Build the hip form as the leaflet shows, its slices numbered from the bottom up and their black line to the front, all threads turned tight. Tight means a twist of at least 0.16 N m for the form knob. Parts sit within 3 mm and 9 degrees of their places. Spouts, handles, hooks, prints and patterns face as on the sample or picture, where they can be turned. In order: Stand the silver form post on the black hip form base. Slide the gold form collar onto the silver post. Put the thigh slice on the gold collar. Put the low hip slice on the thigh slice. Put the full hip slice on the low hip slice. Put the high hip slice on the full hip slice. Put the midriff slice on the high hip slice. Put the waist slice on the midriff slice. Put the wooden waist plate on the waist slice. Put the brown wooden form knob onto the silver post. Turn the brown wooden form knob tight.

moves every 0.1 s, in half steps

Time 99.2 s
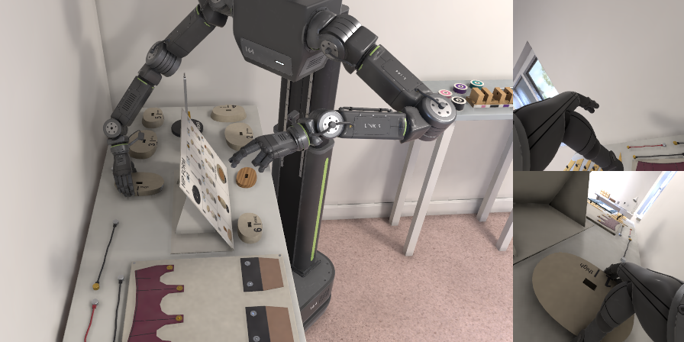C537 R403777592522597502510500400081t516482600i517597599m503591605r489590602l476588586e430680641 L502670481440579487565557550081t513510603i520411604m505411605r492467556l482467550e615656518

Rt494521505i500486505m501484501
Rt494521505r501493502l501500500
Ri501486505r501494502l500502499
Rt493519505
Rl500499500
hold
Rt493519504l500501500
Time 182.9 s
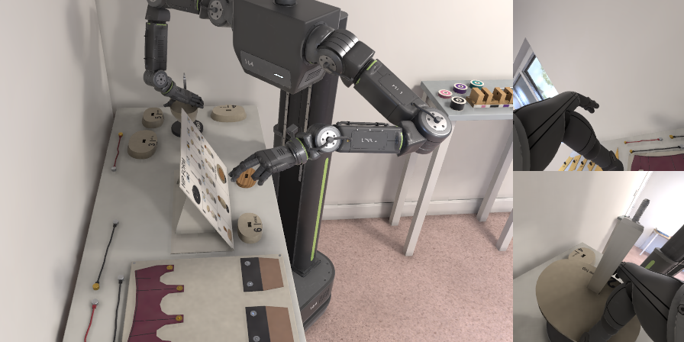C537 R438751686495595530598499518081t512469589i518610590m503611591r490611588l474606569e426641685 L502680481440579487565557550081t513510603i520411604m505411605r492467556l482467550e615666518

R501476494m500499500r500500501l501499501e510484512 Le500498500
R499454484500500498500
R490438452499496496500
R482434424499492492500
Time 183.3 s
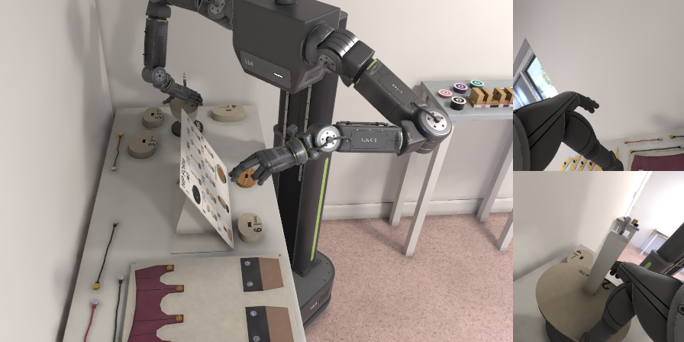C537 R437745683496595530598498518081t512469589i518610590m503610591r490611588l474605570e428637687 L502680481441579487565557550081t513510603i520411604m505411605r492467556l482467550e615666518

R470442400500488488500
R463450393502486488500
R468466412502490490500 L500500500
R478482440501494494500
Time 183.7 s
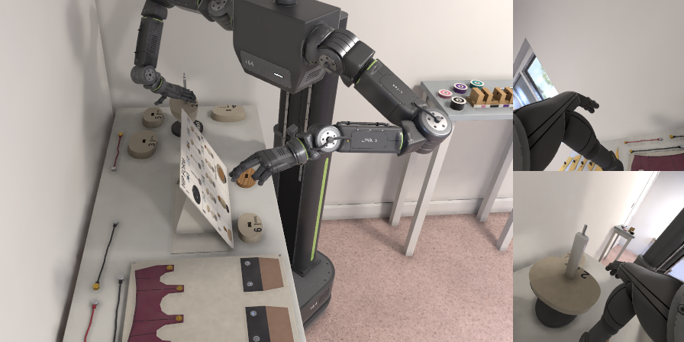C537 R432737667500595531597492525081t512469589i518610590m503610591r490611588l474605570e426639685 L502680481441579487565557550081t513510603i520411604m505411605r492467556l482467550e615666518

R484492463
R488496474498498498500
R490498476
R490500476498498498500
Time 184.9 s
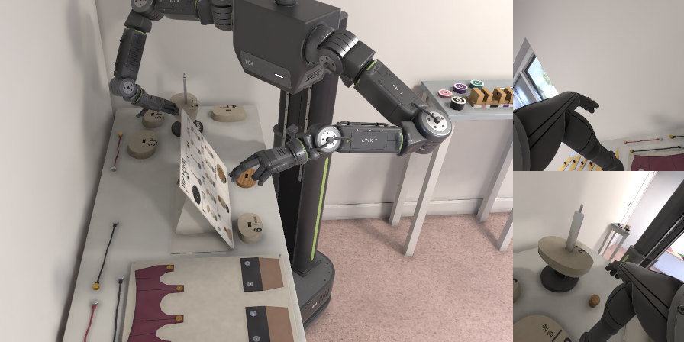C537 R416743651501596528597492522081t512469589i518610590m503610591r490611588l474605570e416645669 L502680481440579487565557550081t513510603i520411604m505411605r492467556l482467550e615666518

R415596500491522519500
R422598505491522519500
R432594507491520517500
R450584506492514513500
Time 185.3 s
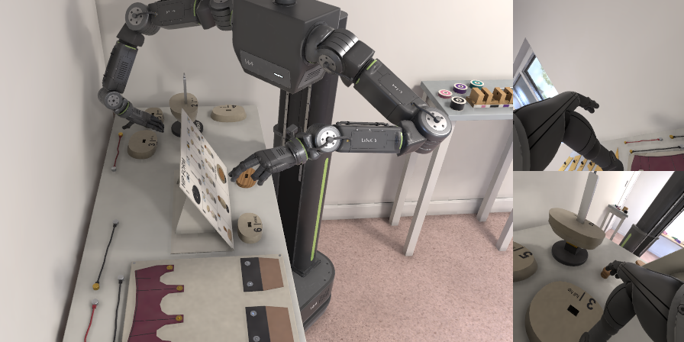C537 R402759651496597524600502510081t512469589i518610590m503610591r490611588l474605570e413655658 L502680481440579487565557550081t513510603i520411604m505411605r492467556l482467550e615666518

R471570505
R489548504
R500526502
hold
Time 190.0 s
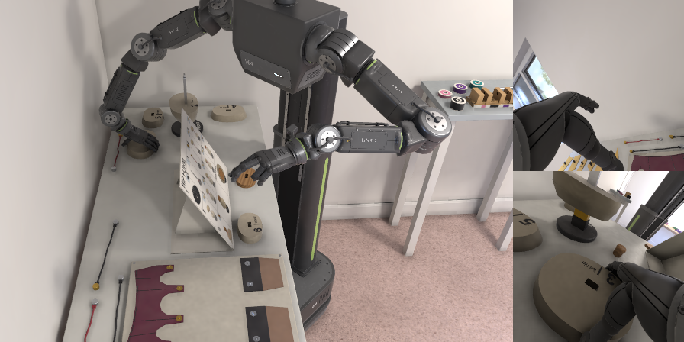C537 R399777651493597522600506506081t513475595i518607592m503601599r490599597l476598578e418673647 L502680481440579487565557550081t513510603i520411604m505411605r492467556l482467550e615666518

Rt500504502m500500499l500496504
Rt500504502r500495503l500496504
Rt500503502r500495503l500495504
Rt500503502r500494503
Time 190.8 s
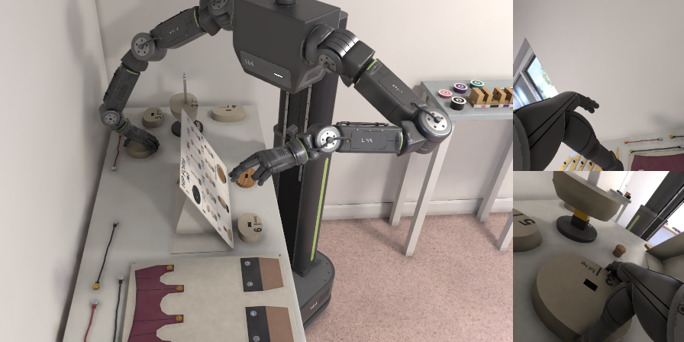C537 R399777651493597522600506506081t513482599i518606593m503600598r490598597l476592583e418673647 L502680481440579487565557550081t513510603i520411604m505411605r492467556l482467550e615666518

Rt500504502i500497502r500499500l500504497
Rt499504501m500498501r500499500l500501499
Rt499505501i500498501l500501499
Rt499506502m500497501
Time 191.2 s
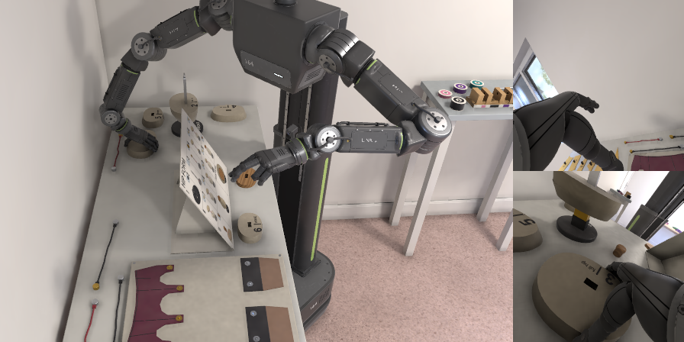C537 R399777651492597522600506506081t513484600i518604594m503600599r490598597l476595581e418673647 L502680481440579487565557550081t513510603i520411604m505411605r492467556l482467550e615666518

Rt500506503i500497502r500501500
Rt500508503m500496502
Rt500509503i499497502
Rt499510503i499496502m500495502r500499501l500499501
Rt499511503i499495502
Rt499512504i500494503m500494502r500498501
Rt499513504m500493502r500497501
Rt499515504i500494503
Rt500516504
Rt500518504i500494503
hold
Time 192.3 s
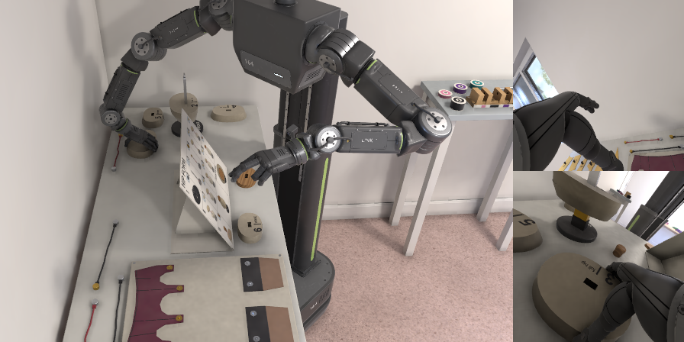C537 R399777651492597522600506506081t513485601i518602595m503599600r490597598l477594581e418673647 L502680481440579487565557550081t513510603i520411604m505411605r492467556l482467550e615666518

Rt499520504i500493504m501492502
R502496500
R500488500t499522504i500491504m501491502r500498501
R500480502t499523504i499490504m500490502r500497501
R502474502t499525505i499490505
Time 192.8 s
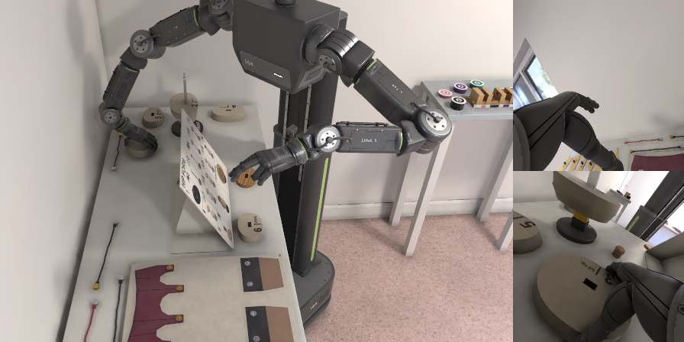C537 R398775651493597522600506506081t513486600i518601595m503599600r490597598l477594581e417671648 L502680481441579487565557550081t513510603i520411604m505411605r492467556l482467550e615666518

R504476501
hold
R502492500
Rt501525504
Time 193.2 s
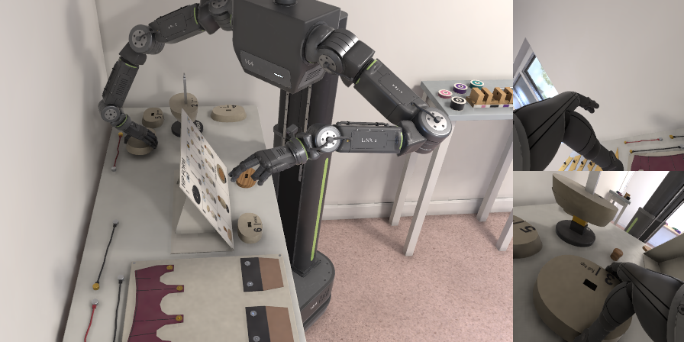C537 R399773651492597522600506506081t512486601i518602596m503599600r490597598l477594581e416668650 L502680481440579487565557550081t513510603i520411604m505411605r492467556l482467550e615666518

hold
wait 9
Rt501525505i499491504r500496502
hold
hold
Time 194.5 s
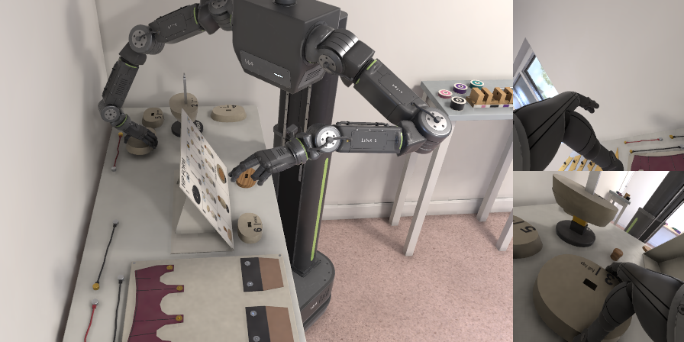C537 R399773651493597522600506506081t513486601i518602596m503599600r489596598l477594581e416668650 L502680481440579487565557550081t513510603i520411604m505411605r492467556l482467550e615666518

hold
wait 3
R500474500t499526504i499492503m502491502r501496502
R500452500
R502430500
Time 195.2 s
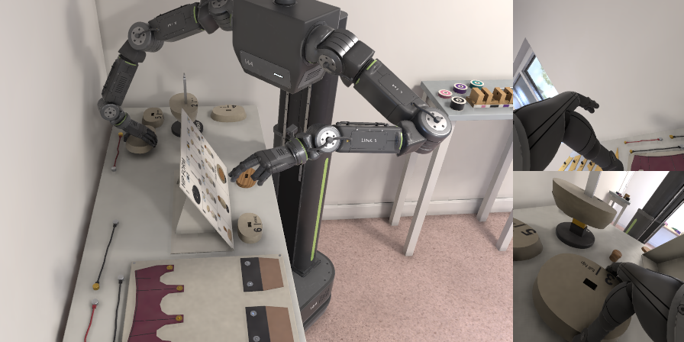C537 R398770651492597522600506506081t514486601i517601595m503599600r490596599l477594581e415665652 L502680481441579487565557550081t513510603i520411604m505411605r492467556l482467550e615666518

R507418505
R518408513502498500500
R532400526502496500500
R547394536502494500500
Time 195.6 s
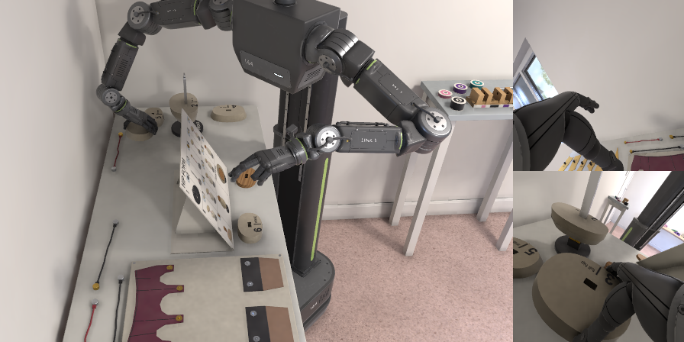C537 R400758652492597522600507506081t513486601i517601595m503599600r490597599l477594581e415652664 L502680481440579487565557550081t513510603i520411604m505411605r492467556l482467550e615666518

R558390544502494498500
R563390549502494498500
R565392549504494499500
R561398547
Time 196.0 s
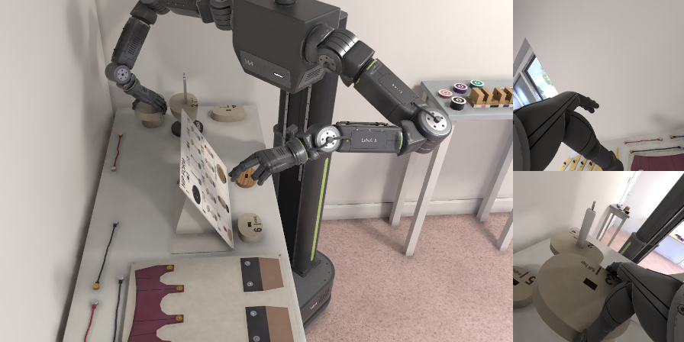C537 R409740659491597523599507510081t513486601i517602595m503599600r490597599l477594581e424640682 L502680481440579487565557550081t513510603i520411604m505411605r492467556l482467550e615666518

R555404546504494499500e564442569 Le500502500
R553404545502494498500t499525505i500493504m500490503r500496501e558422552
R557400548504494499500e554404539
R563396551504494501500e556388528
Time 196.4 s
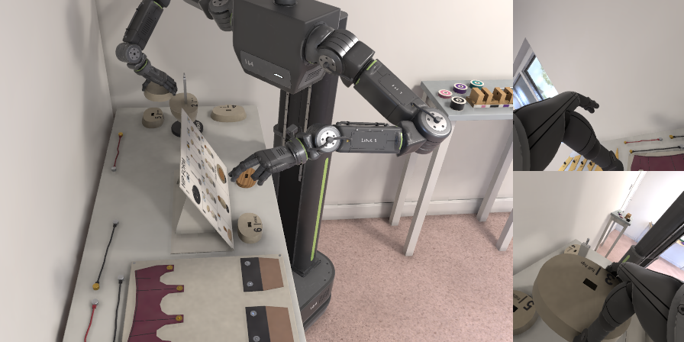C537 R419721668490597524599507514081t513486601i518602595m503599600r489597598l477594581e435629693 L502680481440579487565557550081t513510603i520411604m505411605r492467556l482467550e615667518

R568396556504492501500m501490502r501495502e564376519
R575412561504492499500e559372502
R581438564504492499500e549382486
R574470557e529406474
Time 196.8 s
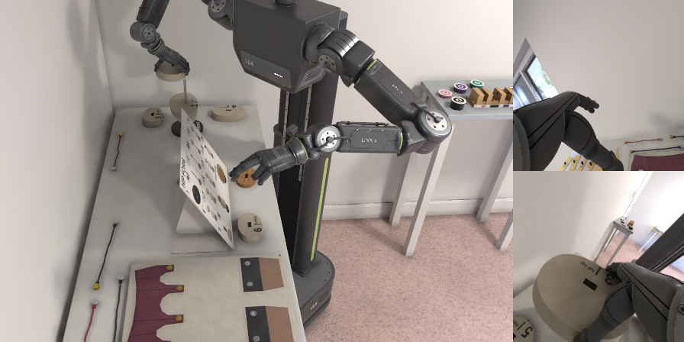C537 R431707678488596525598507519081t513486601i518602596m503599600r490596599l477594581e445608695 L502680481440579487565557550081t513510603i520411604m505411605r492467556l482467550e615666518

R556500544502496498500e506446477
R534514528e494478485
hold
hold
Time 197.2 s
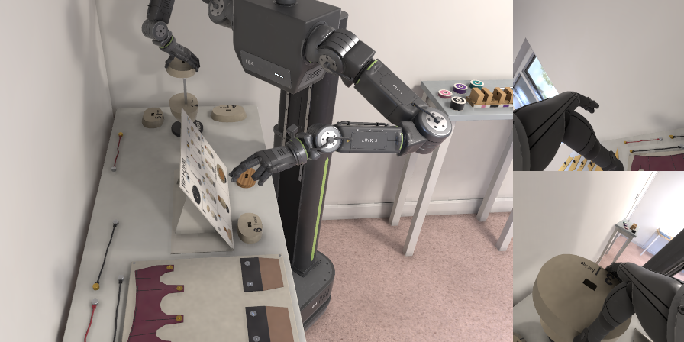C537 R438707683488596526598507520081t513486601i518602596m503599600r490596599l477594581e445601692 L502680481440579487565557550081t513510603i520411604m505411605r492467556l482467550e615666518

hold
hold
hold
hold
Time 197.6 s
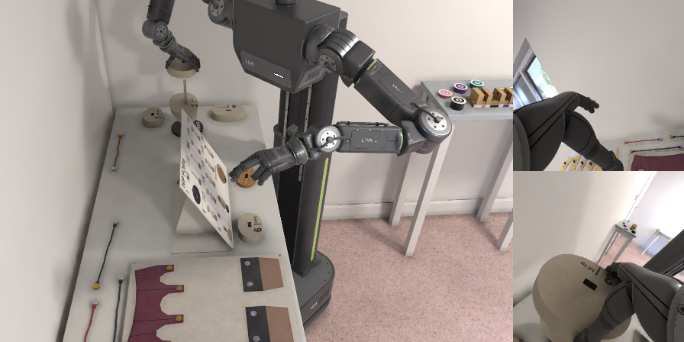C537 R438707683488596526598506520081t513486601i518602596m503599600r490596599l477594581e445602692 L502680481440579487565557550081t513510603i520411604m505411605r492467556l482467550e615666518

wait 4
R502502500
R502506500
R502510500498498500500
R502514500
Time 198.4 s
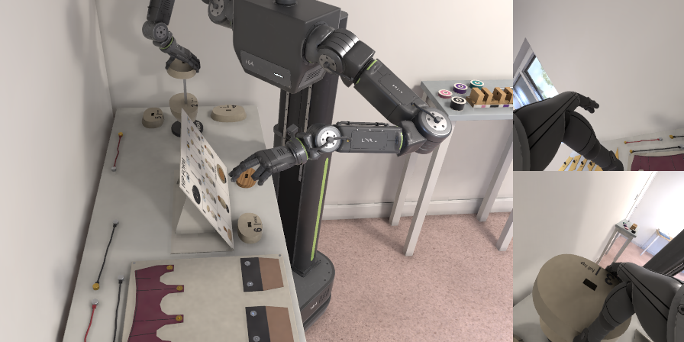C537 R438708683488596526598506521081t513486601i518602596m503599600r490596599l477594581e445602692 L502680481440579487565557550081t513510603i520411604m505411605r492467556l482467550e615666518

R502514500498498502500
R502514500498498502500t500525504i499493503r500494502
R502512500
R502514500
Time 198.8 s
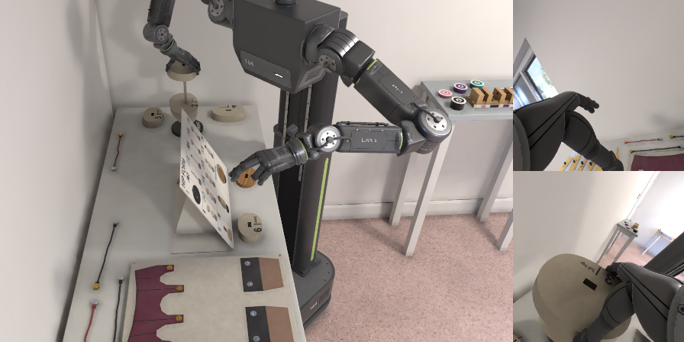C537 R438711683488596524597507522081t513486601i518602595m503599600r489596599l477594581e444604692 L502680481440579487565557550081t513510603i520411604m505411605r492467556l482467550e615666518

R502514500
R500514500
R500512500
R500512500
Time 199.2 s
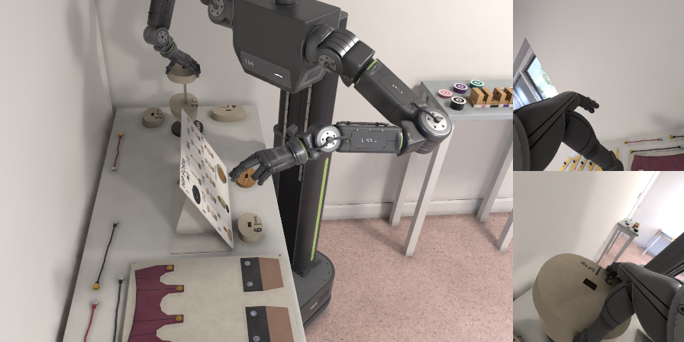C537 R438713683488596524597507522081t513486601i518602595m503599600r489596599l477594581e442606692 L502680481440579487565557550081t513510603i520411604m505411605r492467556l482467550e615666518

R502514500
R502514500
R502514500
R502512500
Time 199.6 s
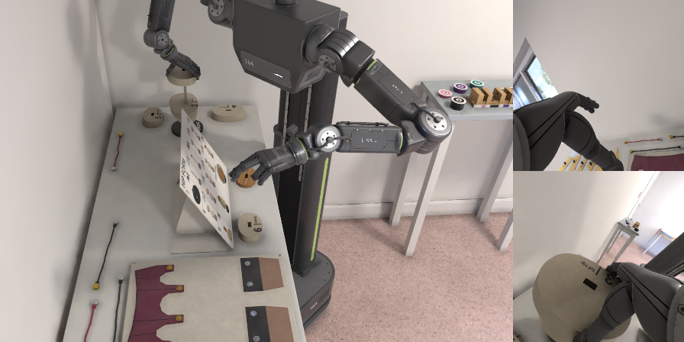C537 R438716683488596524597507522081t513486601i518602595m503599600r489596599l477594581e441608692 L502680481440579487565557550081t513510603i520411604m505411605r492467556l482467550e615666518

R502512500
R502512500
R502510500
R502506500
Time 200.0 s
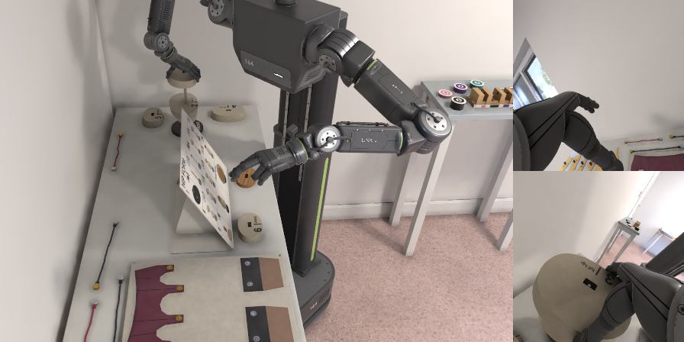C537 R438718683488596524597507522081t513486601i518602595m503599600r489596599l477594581e439609692 L502680481440579487565557550081t513510603i520411604m505411605r492467556l482467550e615666518

hold
Rt498525505i499494503r501494502
hold
hold
R502514500
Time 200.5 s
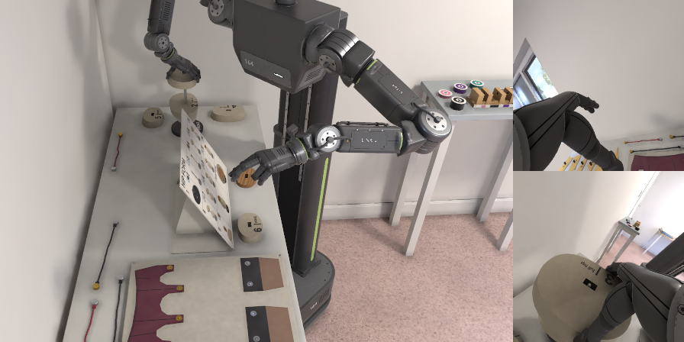C537 R438719683488596524597507522081t513486601i517602595m503599600r489596599l477594581e439610692 L502680481440579487565557550081t513510603i520411604m505411605r492467556l482467550e615666518

R502532500
R502554500
R500568500
R500578500500498498500
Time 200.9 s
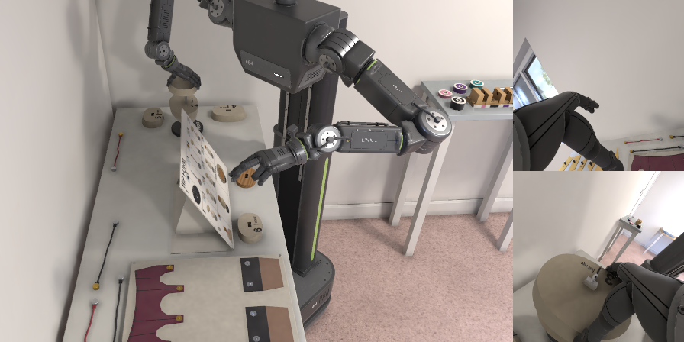C537 R438728683488596524597507522081t513486601i517602595m503599600r489596599l477594581e435616691 L502680481440579487565557550081t513510603i520411604m505411605r492467556l482467550e615666518

R500584500
R502582500
R504576501
R502558500
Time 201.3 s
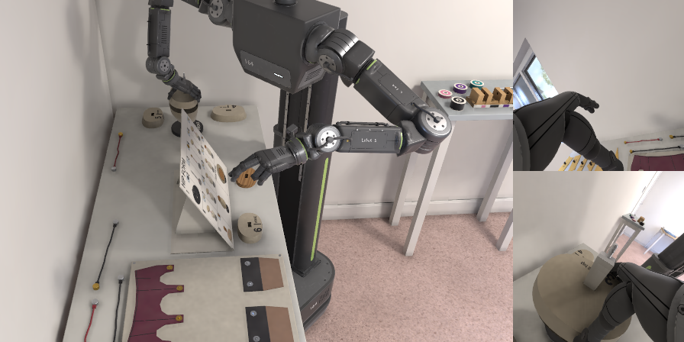C537 R438741683488596524597506522081t513486601i517602595m503599600r489596599l477594581e429628689 L502680481441579487565557550081t513510603i520411604m505411605r492467556l482467550e615666518

R502540500
R502522500
hold
hold
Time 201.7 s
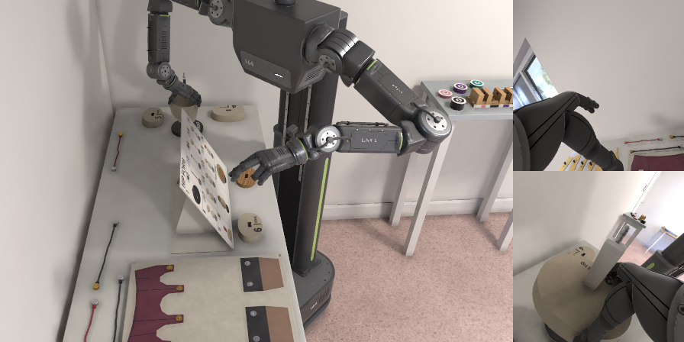C537 R438745683488596524597506522081t513486601i518602595m503599600r490596599l477594581e428633687 L502680481440579487565557550081t513510603i520411604m505411605r492467556l482467550e615666518

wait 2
Rt499523505i499495503m500492502r501495502
Rt499512503i500497501m500495501r501497501
Rt500499500i500499500m501500500r500501500
Rt499499499i500501499m500501499r500501499l500501499
Rt500499500i500502499m500502499r500502499l500502498
Rt500499499i500503498m500502498r500502498l500503497
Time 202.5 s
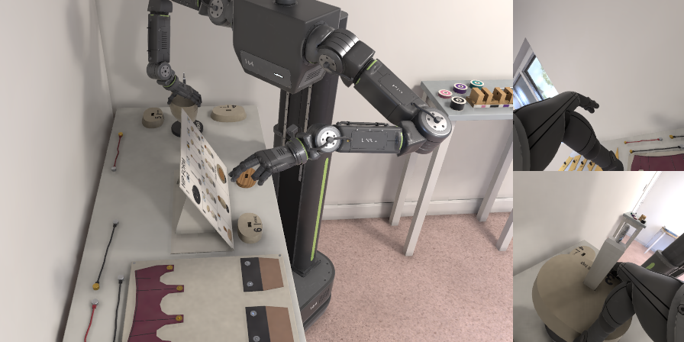C537 R438746683488596524597506522081t513483600i518603594m503600599r490597598l477595581e428633687 L502680481440579487565557550081t513510603i520411604m505411605r492467556l482467550e615666518

Rt500498498i500504497m500503497r500504498l500504497
Rt498490493i500504497m500509493r500510493l498509490
Rt499488492i500504497m500509493l498507493
Rt500490493l498506493
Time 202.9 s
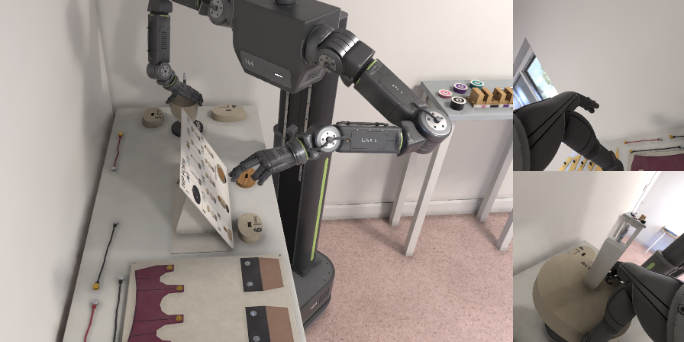C537 R438746683488596524597506522081t512477596i518607591m503606594r490604594l475601574e428633687 L502680481440579487565557550081t513510603i520411604m505411605r492467556l482467550e615666518

Rt501495496i500502499r500505496
Rt501498498
Rt500498498
Rt500499498m501500500r500501499
hold
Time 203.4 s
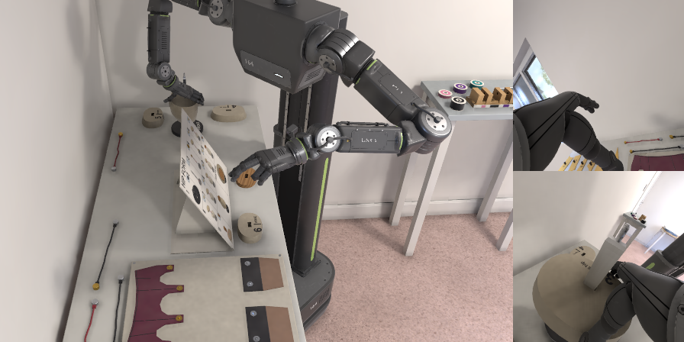C537 R438745683488596524597506522081t513469589i518610590m503611591r489611588l474604571e428633687 L502680481440579487565557550081t513510603i520411604m505411605r492467556l482467550e615666518

hold
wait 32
R502476498t500503504i500498502m500498503r500496503l501498503
R503450492t500505504i500497502m500498501
R504416487t500501502m500498502r500498502
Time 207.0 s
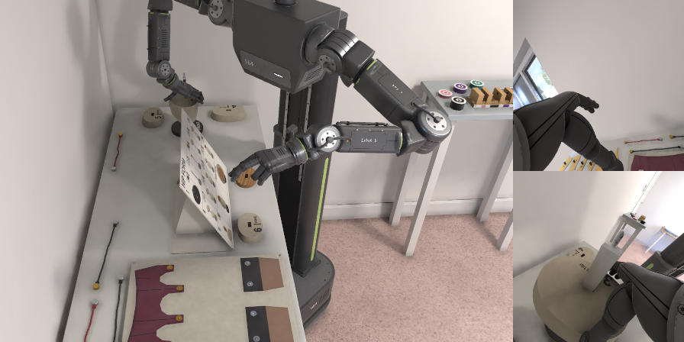C537 R438742683488596524597506522081t513471592i518608591m504609592r490608590l475603573e429631688 L502680481441579487565557550081t513510603i520411604m505411605r492467556l482467550e615666518

R507394481t500502501i500497502m500498501r500498501
R508380479t500509506i499494504m500496502e549408522
R508378477t500501501i499500500m500499500e554406519
R508382479t500506504i500496502m500497502e558412516
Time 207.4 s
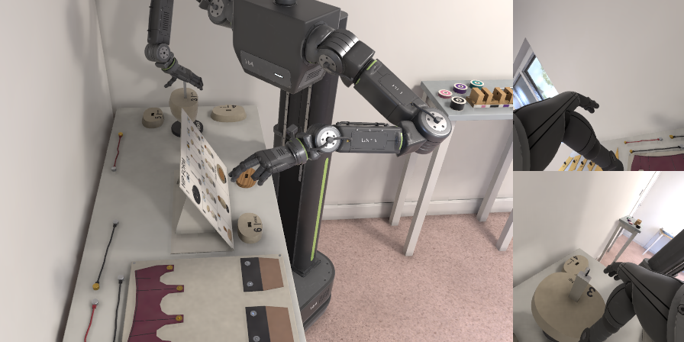C537 R439724679488596524597507523081t513477596i517604594m504606594r490606591l475602573e436616691 L502680481440579487565557550081t513510603i520411604m505411605r492467556l482467550e615666518

R505392481t500496497i500502499m500500501
R505412485
R504434488
R503460492
